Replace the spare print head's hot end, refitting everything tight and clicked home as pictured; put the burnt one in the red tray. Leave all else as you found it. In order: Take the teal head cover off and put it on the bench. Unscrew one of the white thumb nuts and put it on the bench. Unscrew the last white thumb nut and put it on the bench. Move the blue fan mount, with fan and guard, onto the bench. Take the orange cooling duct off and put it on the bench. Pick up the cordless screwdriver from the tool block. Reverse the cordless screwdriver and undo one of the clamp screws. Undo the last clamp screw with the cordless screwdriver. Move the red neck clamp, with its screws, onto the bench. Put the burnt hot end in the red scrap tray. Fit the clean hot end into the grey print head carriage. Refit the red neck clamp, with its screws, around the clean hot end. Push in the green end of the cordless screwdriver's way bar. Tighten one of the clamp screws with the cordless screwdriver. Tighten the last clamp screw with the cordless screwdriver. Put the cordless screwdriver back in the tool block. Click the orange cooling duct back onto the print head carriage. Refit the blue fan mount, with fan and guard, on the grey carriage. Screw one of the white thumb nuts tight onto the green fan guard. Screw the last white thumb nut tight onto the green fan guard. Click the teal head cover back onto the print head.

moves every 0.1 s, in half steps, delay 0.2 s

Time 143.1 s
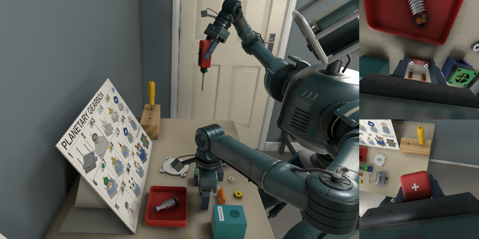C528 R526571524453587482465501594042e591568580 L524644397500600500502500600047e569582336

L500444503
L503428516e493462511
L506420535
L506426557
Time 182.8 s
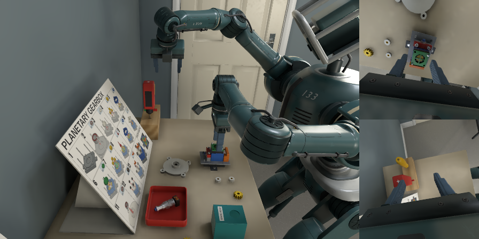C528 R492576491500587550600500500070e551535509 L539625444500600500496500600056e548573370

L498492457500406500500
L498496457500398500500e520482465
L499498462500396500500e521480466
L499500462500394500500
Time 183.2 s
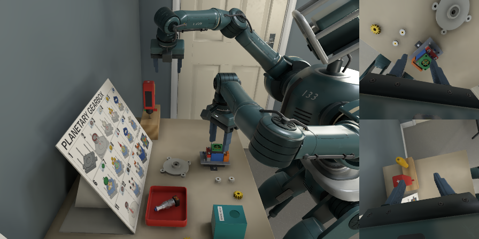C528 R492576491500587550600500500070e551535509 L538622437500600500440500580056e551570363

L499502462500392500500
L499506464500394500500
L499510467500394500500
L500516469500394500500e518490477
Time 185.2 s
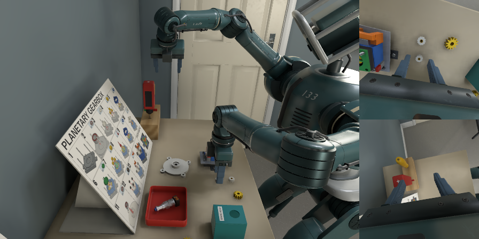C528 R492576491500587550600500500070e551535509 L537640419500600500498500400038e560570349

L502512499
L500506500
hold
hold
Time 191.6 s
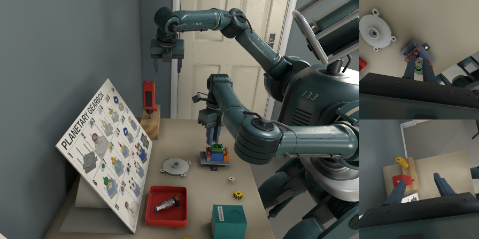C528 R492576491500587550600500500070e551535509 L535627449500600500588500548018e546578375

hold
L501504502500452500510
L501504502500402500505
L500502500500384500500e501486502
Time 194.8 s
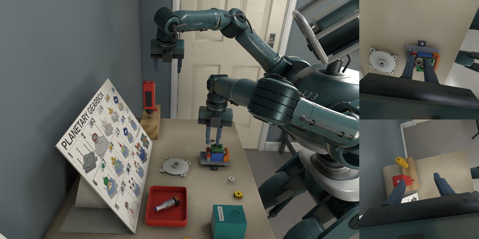C528 R492576491500587550600500500070e551535509 L535627449500600500599500487023e551555378

L500500500500550500491
L500500500500600500500
L500500500500614500500
L500500500499616498500
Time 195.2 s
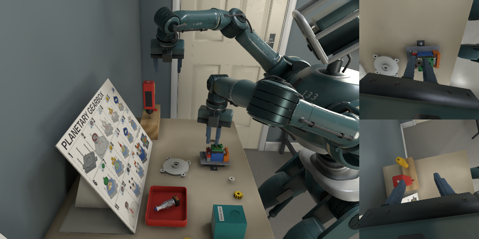C528 R492576491500587550600500500070e551535509 L535627449500600500593500462018e551556377

L500500500499618498494
L500502500500616500500
L500502500502616499500
L500502500502618499500
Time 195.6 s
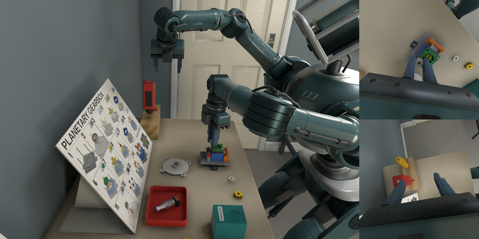C528 R492576491500587550600500500070e551535509 L535627449500600500529500404018e549562376

L498502501502618499500
L498502501500616500500e497512500
L498502501500616500500
L498502501502616499500
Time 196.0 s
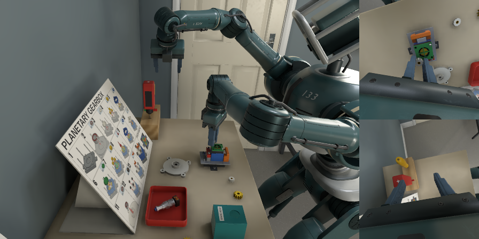C528 R492576491500587550600500500070e551535509 L535627449500600500444500417018e548567375

L498502501500616497500
L500502503500616500500
L501502502500616500500
L501502502502616499500
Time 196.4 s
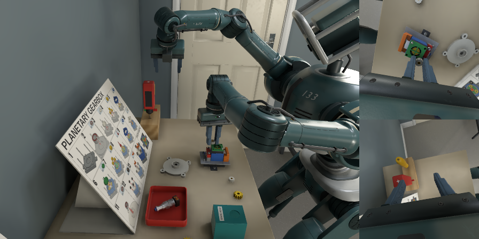C528 R492576491500587550600500500070e551535509 L535627449500600500400500491018e548570375

L501502502500618497500
L501502502500618497500
L501502502500616497500
L501502502499616498500e498506501
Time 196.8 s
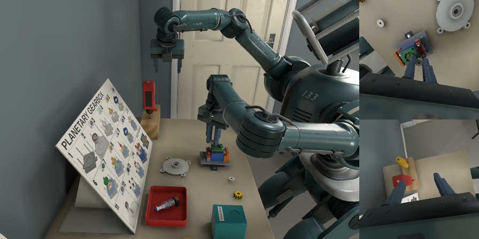C528 R492576491500587550600500500070e551535509 L535627449500600500430500572018e547573375

L501502502500616500500
L501502502499616498500
L501502502499616498500
L501502502500616497500
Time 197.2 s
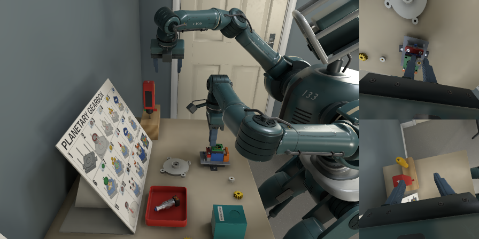C528 R492576491500587550600500500070e551535509 L535627449500600500511500599018e547575375

L501502502500616497500
L501502502500610500500
L501500502500568500500
L500500500500524500500
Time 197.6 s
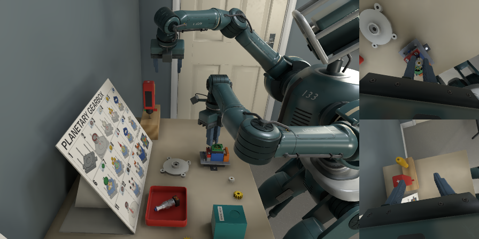C528 R492576491500587550600500500070e551535509 L535627449500600500584500555018e546578375

hold
hold
L500500500500450500510
L500500500500402500505e502488499
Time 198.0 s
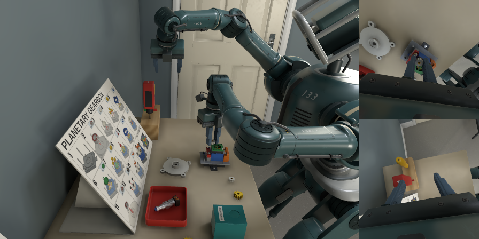C528 R492576491500587550600500500070e551535509 L535627449500600500593500537018e546579375

L500500500500384500500
L500500500500384500500
L500500500501382502500
L500500500501384502500
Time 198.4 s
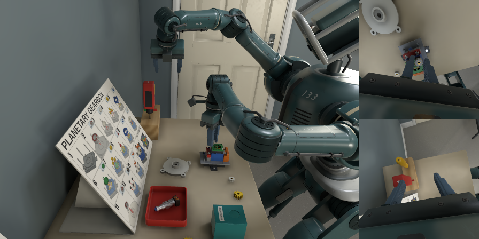C528 R492576491500587550600500500070e551535509 L535627449500600500547500588023e546577375

L502500499500384500500
L500500500500384500500e503482500
L500500500500382500500
L500500500500382500500
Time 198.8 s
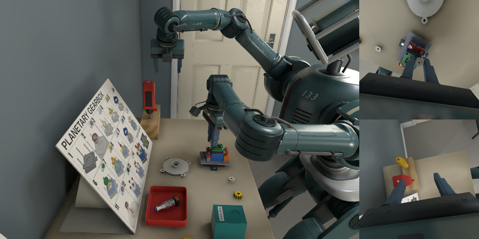C528 R492576491500587550600500500070e551535509 L535627449500600500462500592023e547575375

L500500500500384500500
L500500500500384500500
L500500500498384501500
L500500500498384501500
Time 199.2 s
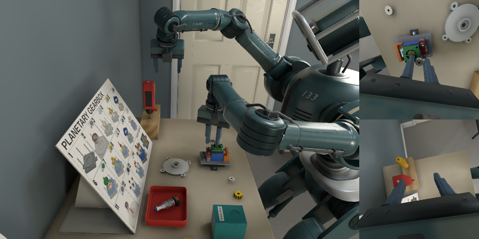C528 R492576491500587550600500500070e551536509 L535627449501600500404501528023e547572375

L500500500501384502500
L500500500501384502500e504480499
L499500498500382500500
L500500500500382500500
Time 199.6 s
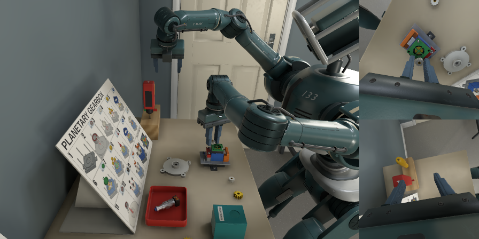C528 R492576491500587550600500500070e551536509 L535628449500600501417500444023e548569375

L500500500500382500500
L500498500500384500500
L500500500500384500500e507474505
L500500500498384501500
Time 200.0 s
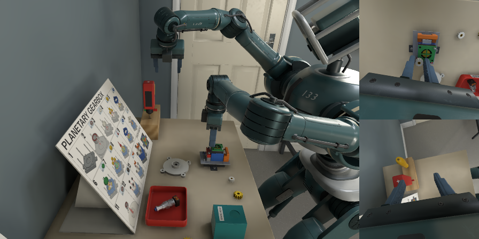C528 R492576491500587550600500500070e551535509 L535627449500600501492501400023e549565375

L500500500498384501500
L500500500500386500500
L500498500500386500500
L500500500500392500500
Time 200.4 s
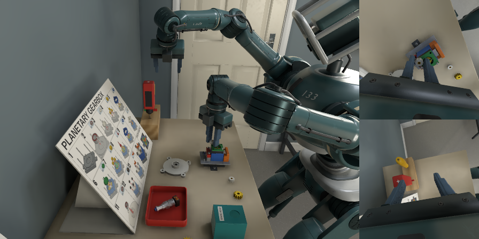C528 R492576491500587550600500500070e551535509 L535628449500600500573500431023e550560377

L500500500500432500500
L500500500500476500500
hold
hold
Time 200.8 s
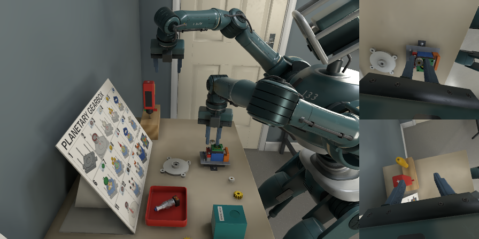C528 R492576491500587550600500500070e551535509 L535627449500600500599500487023e551556378

L500500500500550500491
L500500500500598500500
L500500500500614500500
L500500500500616500500
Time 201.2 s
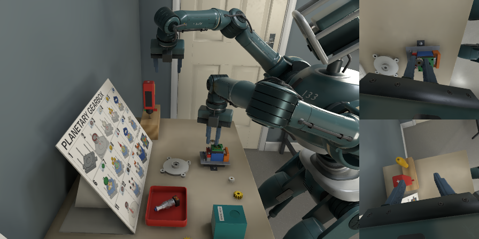C528 R492576491500587550600500500070e551535509 L535627449500600500593500462018e551557377

L500500500502618499494
L500500500500616497500
L500500500500616500500e496516498
L500500500500616500500
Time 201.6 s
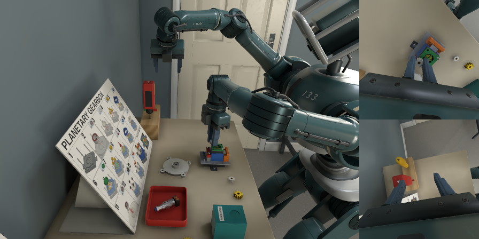C528 R492576491500587550600500500070e551535509 L535627449500600500529500404018e549562376

L500500500500618500500
L500500500500618500500
L500500500500616500500
L500500500500616500500
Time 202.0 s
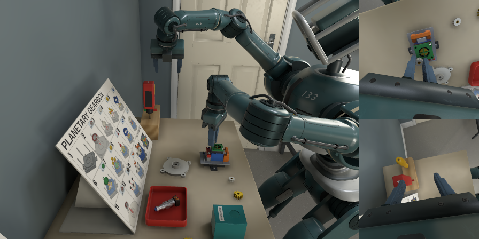C528 R492576491500587550600500500070e551535509 L535627449500600500444500417018e548566375

L500502500499616498500
L501502502499616498500
L501502502500616497500e497512503
L501502502502618499500
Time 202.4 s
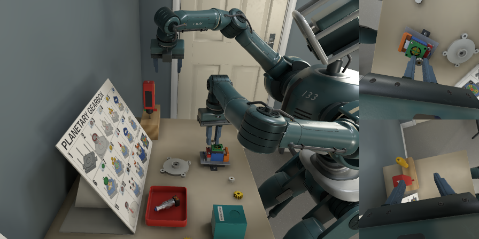C528 R492576491500587550600500500070e551535509 L535627449500600500400500490018e547570375

L501502502502618499500
L501500502500618497500
L501500502499616498500
L501500502500616500500
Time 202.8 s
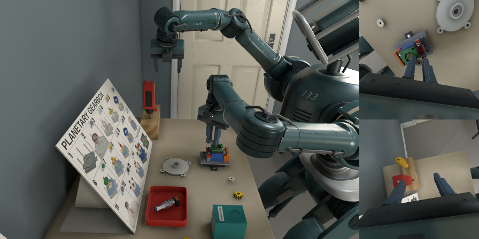C528 R492576491500587550600500500070e551535509 L535627449500600500430500572018e547573375

L501500502502616499500
L501502502500616497500
L501502502499616498500e500502500
L501500502500616500500
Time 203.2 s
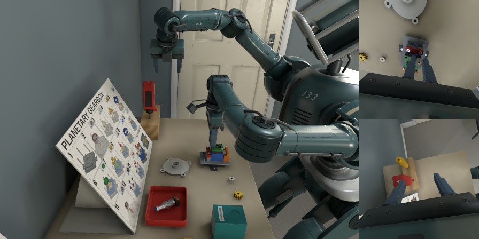C528 R492576491500587550600500500070e551535509 L535627449500600500511500599018e547576375

L501500502500618500500
L501500502499610498500
L501500502499568498500
hold
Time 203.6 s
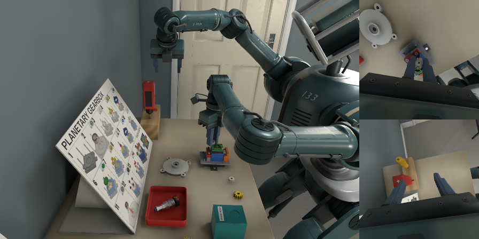C528 R492576491500587550600500500070e551536509 L535627449500600500584500554018e546577375

hold
hold
L500500500500452500510
L500500500501402502505
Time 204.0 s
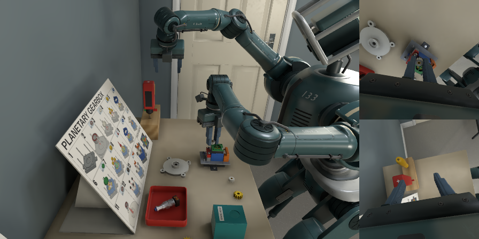C528 R492576491500587550600500500070e551536509 L535627449500600499593500537018e546578375

L500500500501384502500
L500500500500382500500
L500500500500382500500
L500500500500382500500e502486499
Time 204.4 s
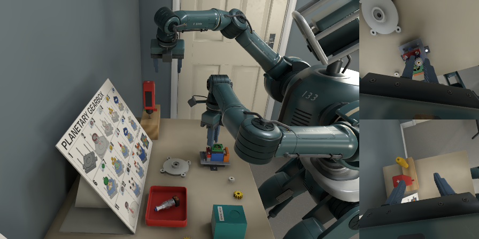C528 R492576491500587550600500500070e551536509 L535627449500600500548500588023e546577375

L500500500500384500500
L500500500500384500500
L500500500500384500500
L500500500498384501500
